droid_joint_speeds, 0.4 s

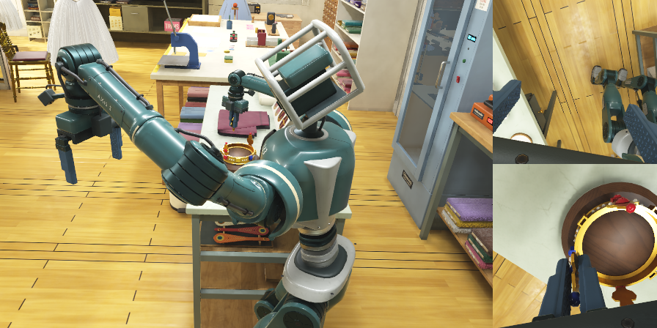R joints 89 60 -82 62 86 -92 102, 534 -498 166, 6 -1 -100, -98 18 -6, 10. L joints 4 128 21 87 130 -112 11, 328 433 458, 0 0 -100, 0 -100 0, 110. Torso joints 421. Base. Camera -269 930 870, 40 -78 -48, -88 -48 5

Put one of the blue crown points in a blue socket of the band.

[-0.18, -0.15, -0.04, -0.07, -0.02, 0.22, 0.27, 1.00, 0.00, 0.00, 0.00, 0.00, 0.00, 0.00, 0.00, 0.00, 0.000, 0.000, 0.000, 0.000]
